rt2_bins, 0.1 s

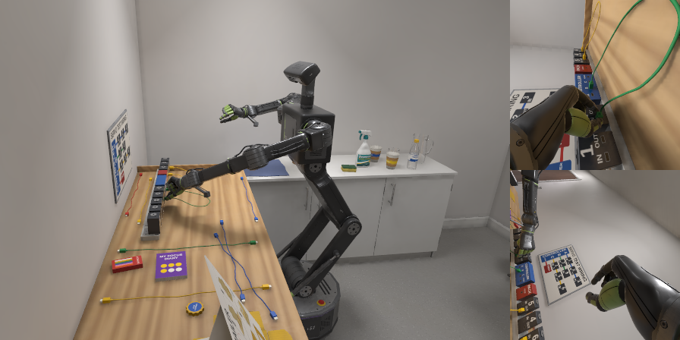R 369 -371 327, 90 13 -43, 24 66 71, 8, tips 15 31 125, 16 63 126, 6 43 74, -10 40 66, -21 39 60. L 693 27 54, 70 -14 -70, 10 99 -10, 0, tips 16 -39 124, 17 -62 125, 7 -45 63, -10 -43 56, -22 -42 51. Base. Camera 709 1628 781, -25 -90 -35, -97 25 3

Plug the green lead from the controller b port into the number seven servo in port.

0 129 128 128 128 128 128 236 128 128 128 128 128 128 128 128 128 128 128 128 128 128 128 126 128 128 128 128 128 254 128 128 128 128 128 128 128 128 128 128 128 128 128 128 128 128 128 128
